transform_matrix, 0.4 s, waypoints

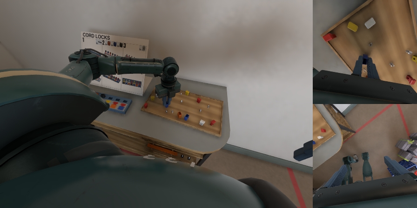R 343 -176 1032, 0 0 -100, 0 -100 0, 110. L 457 285 810, -1 -1 -100, 90 -44 0, 14. Base. Head 40 48. Camera 90 50 1281, 52 43 -74, 64 -77 0
right matrix: 1.000 0.000 0.000 0.343 0.000 -1.000 0.000 -0.176 0.000 0.000 -1.000 1.032; gripper: 0.110
left matrix: 0.435 0.900 -0.008 0.457 0.900 -0.435 -0.006 0.285 -0.009 -0.005 -1.000 0.810; gripper: 0.014
base: 0.000 0.000 0.000
head: 0.690 0.837

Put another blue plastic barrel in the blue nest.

left matrix: 0.435 0.900 -0.008 0.457 0.900 -0.435 -0.006 0.285 -0.009 -0.004 -1.000 0.848; gripper: 0.000
